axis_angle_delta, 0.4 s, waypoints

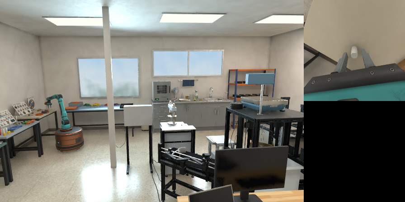R 461 -587 47, 0 0 -100, 80 61 0, 42. Base. Camera -508 4426 897, -33 -93 -16, -94 33 -1

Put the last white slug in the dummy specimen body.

position: 0.0 0.1 -0.1; rotation: -0.86 0.52 0.01 0.5; gripper: 1.4
